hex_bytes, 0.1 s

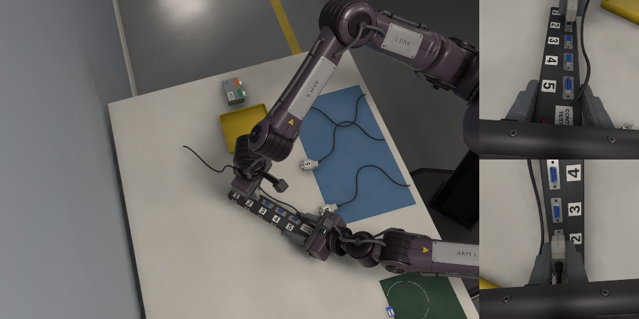R -42 1176 525, 0 100 0, -55 0 -83, 14. L 61 1214 442, -72 51 48, 56 0 83, 50. Camera 1236, -6 88 46, 100 7 0

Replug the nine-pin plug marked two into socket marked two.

80580A8157F5805808FF6800800800800800800A35
